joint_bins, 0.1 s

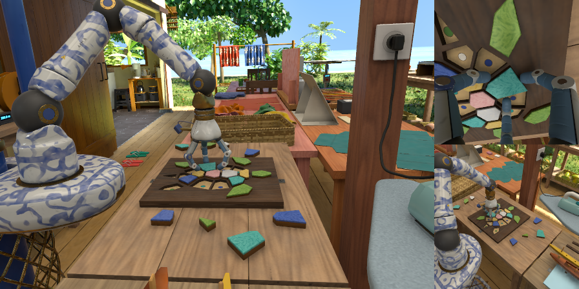R joints -60 40 -50 112 42 48 -59, 459 149 23, 1 0 -100, 70 71 0, 57, tips 0 -38 136, 29 17 138, -33 19 139. Torso joints 507. Base. Camera 578 -704 348, -10 95 -28, 100 9 -4

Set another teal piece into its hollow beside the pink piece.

127 126 126 128 126 130 130 113 128 128 128 129 128 129 128 128 128 128 128 128 128
